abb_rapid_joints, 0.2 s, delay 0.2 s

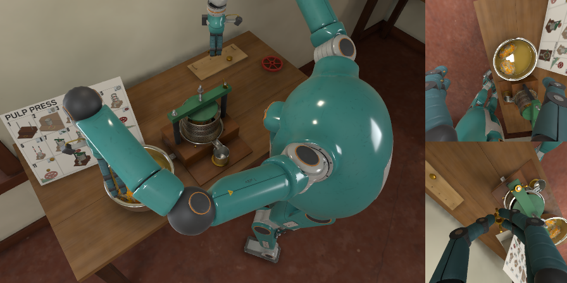R joints 135 65 -93 101 122 -90 -54, 439 -141 371, 0 1 -100, -44 90 1, 6, tips 0 -10 145, 12 11 146, -12 16 147. L joints 116 83 -77 77 -74 108 -23, 498 406 391, 0 0 -100, 71 -70 0, 126, tips 0 88 137, 12 -87 139, -12 -87 139. Torso joints 454. Base. Camera 108 682 1104, 21 -52 -83, -92 -40 2
T_ROB_R: MoveAbsJ [135.1,65.1,-93.1,101.2,122.4,-89.7,-54.3], vmax, fine, tool0;
T_ROB_R: g_MoveTo 6.5;
T_ROB_R: Set_thumb [0.0,-9.8,145.1];
T_ROB_R: Set_index [11.5,11.1,145.7];
T_ROB_R: Set_middle [-11.5,16.5,146.6];
T_ROB_L: MoveAbsJ [116.3,83.5,-77.2,77.2,-73.9,108.3,-22.7], vmax, fine, tool0;
T_ROB_L: g_MoveTo 126.1;
T_ROB_L: Set_thumb [0.0,88.0,137.2];
T_ROB_L: Set_index [11.5,-86.8,139.1];
T_ROB_L: Set_middle [-11.5,-86.7,138.6];
Set_torso [453.7];
Set_base [0.0,0.0,0.0];

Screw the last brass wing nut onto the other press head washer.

T_ROB_R: MoveAbsJ [134.8,63.9,-92.1,101.1,122.5,-89.9,-56.9], vmax, fine, tool0;
T_ROB_R: g_MoveTo 0.0;
T_ROB_R: Set_thumb [0.0,2.0,140.0];
T_ROB_R: Set_index [11.5,5.3,143.7];
T_ROB_R: Set_middle [-11.5,3.6,141.7];
T_ROB_L: MoveAbsJ [116.1,83.5,-77.2,77.2,-73.8,108.2,-22.7], vmax, fine, tool0;
T_ROB_L: Set_thumb [0.0,87.4,137.9];
T_ROB_L: Set_index [11.5,-86.3,139.4];
T_ROB_L: Set_middle [-11.5,-86.1,138.3];
Set_base [-0.1,0.0,0.0];
